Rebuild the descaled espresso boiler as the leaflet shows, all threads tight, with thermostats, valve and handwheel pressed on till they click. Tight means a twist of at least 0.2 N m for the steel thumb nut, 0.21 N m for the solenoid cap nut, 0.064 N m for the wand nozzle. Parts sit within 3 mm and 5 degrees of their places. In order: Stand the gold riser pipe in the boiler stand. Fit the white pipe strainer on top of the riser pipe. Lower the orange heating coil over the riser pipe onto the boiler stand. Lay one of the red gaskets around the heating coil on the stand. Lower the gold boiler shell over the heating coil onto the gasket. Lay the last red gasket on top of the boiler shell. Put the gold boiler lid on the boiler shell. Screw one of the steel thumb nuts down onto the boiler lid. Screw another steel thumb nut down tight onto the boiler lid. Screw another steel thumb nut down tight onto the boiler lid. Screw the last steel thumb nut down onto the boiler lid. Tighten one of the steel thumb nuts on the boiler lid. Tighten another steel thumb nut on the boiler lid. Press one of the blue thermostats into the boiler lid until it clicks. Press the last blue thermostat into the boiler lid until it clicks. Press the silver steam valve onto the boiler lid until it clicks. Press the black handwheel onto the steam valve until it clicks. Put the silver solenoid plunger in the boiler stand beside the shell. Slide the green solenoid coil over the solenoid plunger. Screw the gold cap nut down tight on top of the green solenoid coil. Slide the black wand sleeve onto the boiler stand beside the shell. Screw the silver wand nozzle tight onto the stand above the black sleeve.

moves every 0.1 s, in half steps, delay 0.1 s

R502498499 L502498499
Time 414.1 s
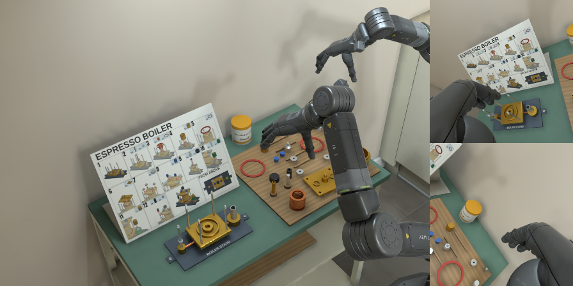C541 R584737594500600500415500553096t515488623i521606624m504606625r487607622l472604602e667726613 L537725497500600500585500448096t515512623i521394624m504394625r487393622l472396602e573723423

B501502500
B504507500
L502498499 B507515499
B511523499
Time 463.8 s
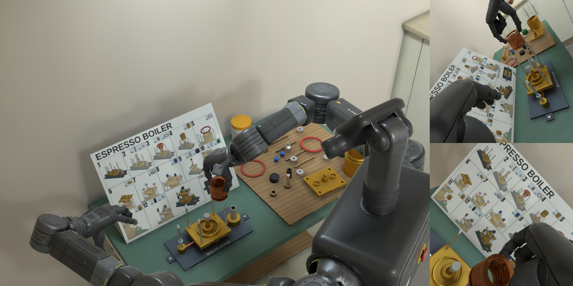C541 R487763505499600500429500570029t515517624i516576626m506545563r490542556l478542551e562726542 L422767464519596521439528426096t515512623i521394624m504394625r487393622l472396602e460733397

R472596489e472548473
R495602497e500552488
R504590500500500500500e508546493
R504562500e507532495
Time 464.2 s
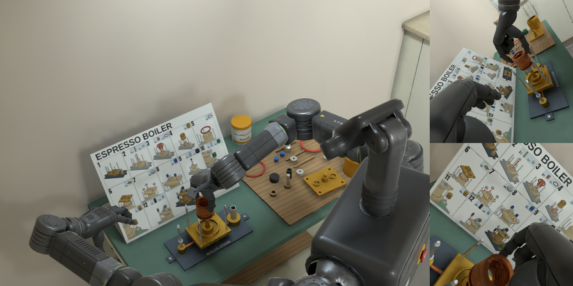C541 R478781501500600501439499579029t515517624i516576626m506545563r490542556l478542551e553734535 L422768464519596521439528426096t515512623i521394624m504394625r487393622l472396602e460734397

R504540500
R503522499
R502514501
R503508499
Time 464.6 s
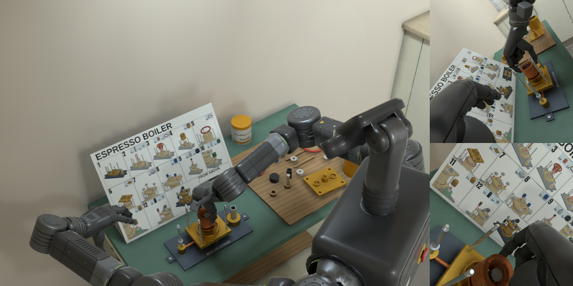C541 R479791501500600501439499579029t515517624i516576626m506545563r490542556l478542551e554740534 L422767464519596521439528426096t515512623i521394624m504394625r487393622l472396602e460734397

hold
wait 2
R502496501
hold
R502496504
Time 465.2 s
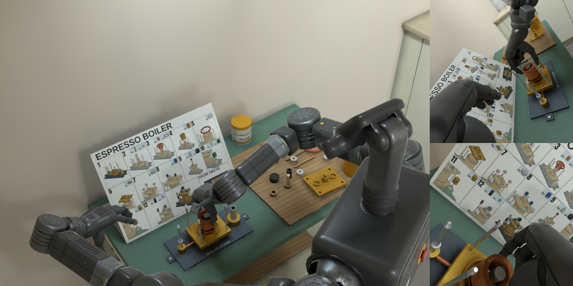C541 R479792501500600501439499579029t515517624i516576626m506545563r490542556l478542551e554740534 L422767464519596521439528426096t515512623i521394624m504394625r487393622l472396602e460733397

hold
R503496502
hold
hold
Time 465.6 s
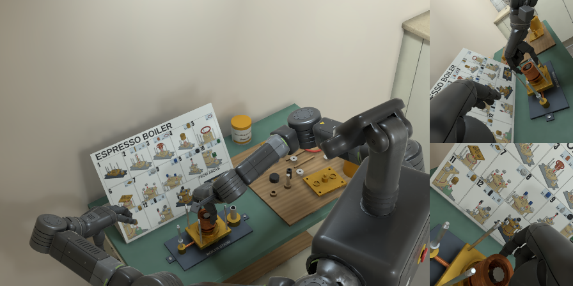C541 R479792502500600501439499579029t515517624i516576626m506545563r490542556l478542551e554740534 L422767464519596521439528426096t515512623i521394624m504394625r487393622l472396602e460733397

hold
R503498499499500502500
R504500498
R504504498t502515498i501485497r500501500
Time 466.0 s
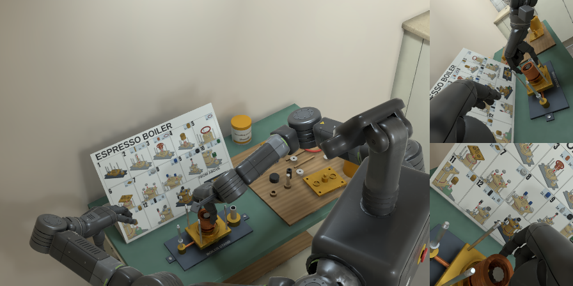C541 R479792502499600500439499579029t515517624i516576626m506545563r490542556l478542551e554740535 L422767464519596521439528426096t515512623i521394624m504394625r487393622l472396602e460733397

R503508499
R503510499
R503510499
R501508498
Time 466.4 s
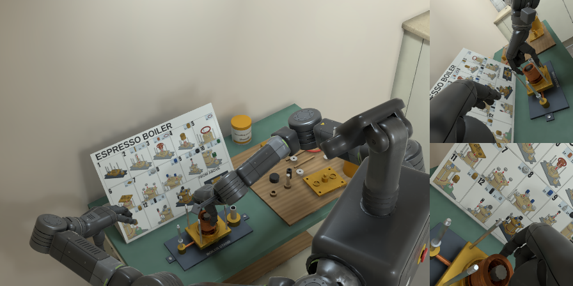C541 R479794502499600500439499579029t516516624i515575626m506545563r490543556l478542551e555742534 L422767464519596521439528426096t515512623i521394624m504394625r487393622l472396602e460733397

R502506501
R502502501
R503500499
hold
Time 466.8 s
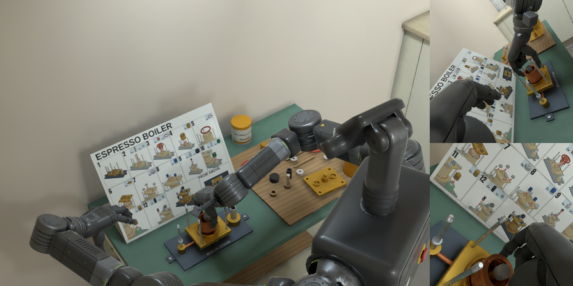C541 R479796502499600500439499579029t516516624i515575625m506545563r490543556l478542551e555743534 L422767464519596521439528426096t515512623i521394624m504394625r487393622l472396602e460733397

R503498499
hold
Rt500508499i501493499
Rt499500500i500499500
Rt500499500i500501500
Rt500498500i500501500
Rt500498500i500502500
Rt500497500i500502500
Rt500495500i500506500m500499504r500499502l500499503
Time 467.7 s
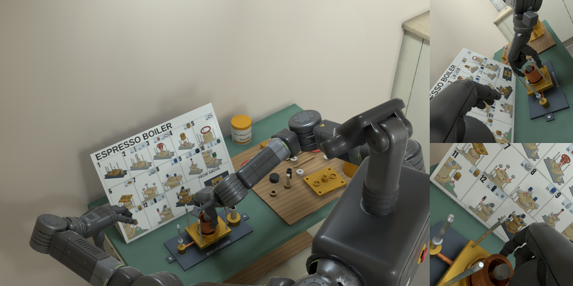C541 R479796502499600500439499579033t516514624i515578626m506545563r490543556l478542551e555743534 L423767464519596521439528426096t515512623i521394624m504394625r487393622l472396602e460733397

Rt500497500i500505500m500498507r500498506
Rm500498508r500499505l501498506
Rm500500506
R503492499m500501504r500500502l500500503
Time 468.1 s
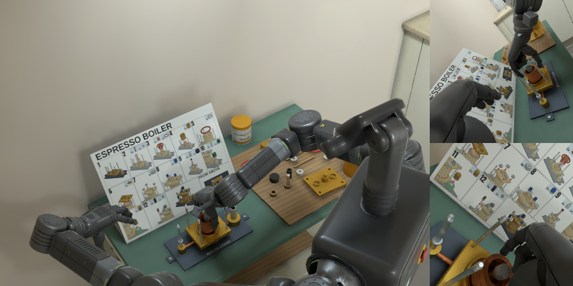C541 R479796502499600500439499579038t516510624i515583626m506543571r490541561l478540556e555743534 L423767464519596521439528426096t515512623i521394624m504394625r487393622l472396602e460733397

R503482499t499500500m500501503r500500502l500500502
R502470501r500500502
R502458501r500500502e495476504
R502456501r500500502l501500501e494474506
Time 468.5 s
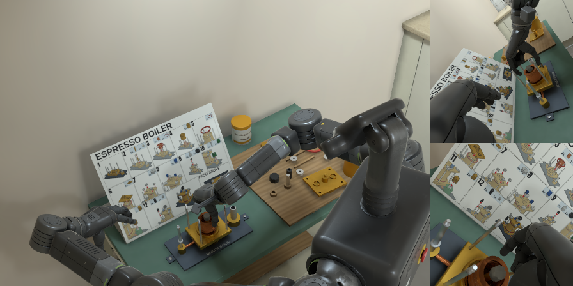C541 R479792502499600500439499579039t515510624i515583626m506544574r490541564l478539558e555741534 L423767464519596521439528426096t515512623i521394624m504394625r487393622l472396602e460733397

R503464499
R503480499r500499501
Rr500499501
hold
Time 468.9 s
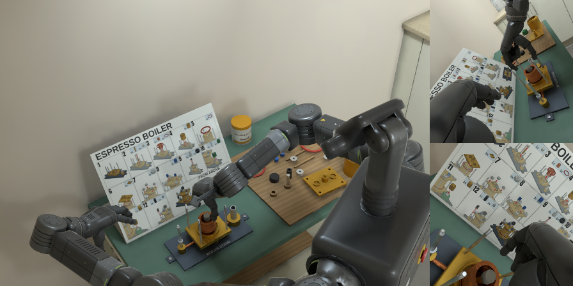C541 R479786502499600500439499579039t515510624i515583626m506544574r490541566l479539559e554738535 L423767464519596521439528426096t515512623i521394624m504394625r487393622l472396602e460734397

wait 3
R501498498
hold
R503498499
hold
hold
Rt500499500i500501500
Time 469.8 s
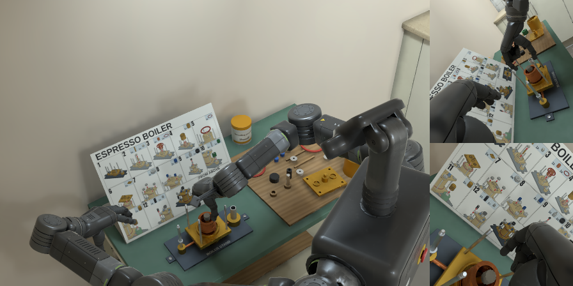C541 R479786501499600500439499579039t515510624i515583626m506544574r490540566l479539559e554738535 L423767464519596521439528426096t515512623i521394624m504394625r487393622l472396602e460734397

Rt500495501i500507501
Rt500487500i500515500
Rt500482499i500518498
Rt500483498i500514497
hold
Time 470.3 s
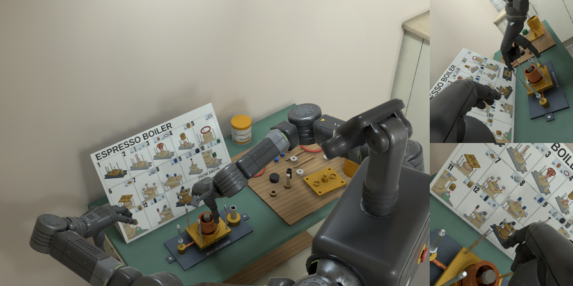C541 R479786502499600500439499579063t515495624i515600625m506544574r490540566l479539559e554738535 L422767464519596521439528426096t515512623i521394624m504394625r487393622l472396602e460734397

hold
hold
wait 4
R505482503t500506502i500494502
R512464507t500512502i500486502
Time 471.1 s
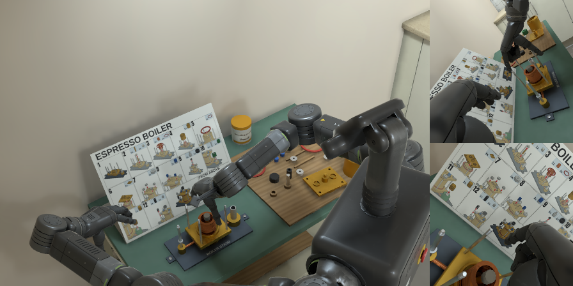C541 R479786502499600500439499579072t515488623i515605623m506544574r490540566l479539559e554738535 L423767464519596521439528426096t515512623i521394624m504394625r487393622l472396602e460734397

R533456528t500515501i500483497
R554464547500498500500t500511499i500488494
R573488567t500508495i500490487e583486547
R580508573500496500500t500508489i501489486e601490548
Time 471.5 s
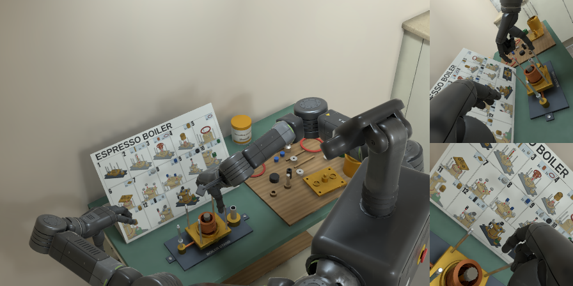C541 R485780507499600500439499579048t515503625i515587622m506544574r490540566l479539559e560734540 L422767464519596521439528426096t515512623i521394624m504394625r487393622l472396602e460734397

R584526575t500512484i502489490e611496543
R581528572t501510486i502490495e612500534
R581528572500498500500t501511492i501492499e614496526
R582528574t501510497e618492519
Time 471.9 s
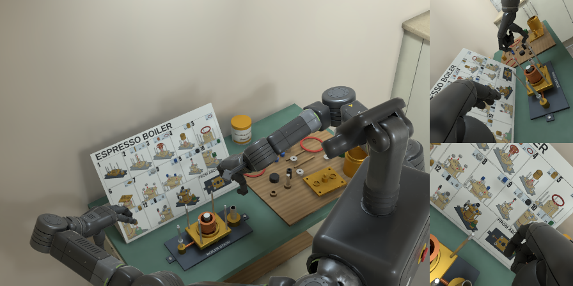C541 R501783522499600500437499578029t516515609i517573608m506544574r490540566l479539559e582733549 L423767464519596521439528426096t515512623i521394624m504394625r487393622l472396602e460733397

R580526573500496500500t501512500i500495500e615488508
R581526572i501495500e613484500
R583528573501498498500t500504500i500498500e610480493
R581528572501498498500t500500498i501493497m500500499r500500499l500500499
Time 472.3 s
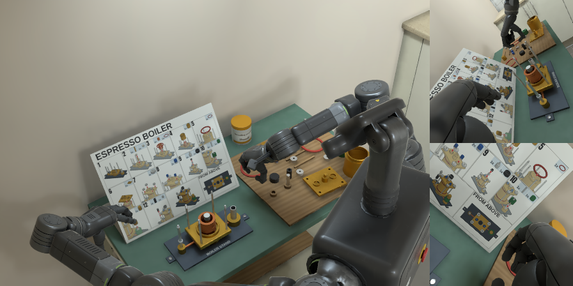C541 R518789537499600500435499576012t517528607i517566608m506544574r490540566l479539559e606731551 L423767464519596521439528426096t515512623i521394624m504394625r487393622l472396602e460733397

R579528572500498500500t500496500i500498500m500500501r501500500l500499500
R580526571500498500500t500501500m500500501r500500501
R580526571500498500500t501508497i501493497m500500499r500500499l500500499
R580526571500498500500t500501500i500501500m500500499r499500500l500500501
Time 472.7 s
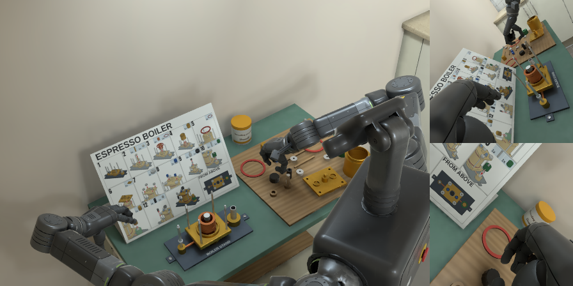C541 R534795552499600500434500575011t517527606i518563608m506543574r490540566l479539559e626726548 L423767464519596521439528426096t515512623i521394624m504394625r487393622l472396602e460733398

R580526571500496500500t500500501m500501500l500500501
R579526572m500500501r500500501
R580526571
R581526572500498500500
